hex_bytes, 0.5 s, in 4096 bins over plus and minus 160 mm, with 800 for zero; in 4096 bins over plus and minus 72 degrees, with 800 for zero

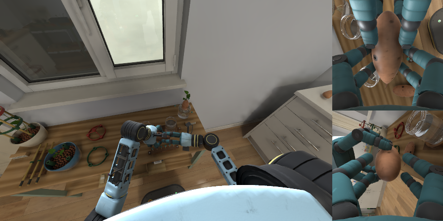R -1 547 253, -96 21 20, 27 90 33, 44, tips 19 -30 131, 19 31 131, -19 31 131, -19 -30 131. L -46 553 261, 32 89 32, -10 37 -92, 41, tips 18 28 130, 19 -29 131, -19 -25 131, -19 24 130. Base. Camera 766, 0 78 62, 100 0 0

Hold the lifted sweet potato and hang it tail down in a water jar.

7FD7FE886800800800E7180191E78C80066774C80066F74C800980758800800800800800800C45800800800800800800800800800800800800800800800
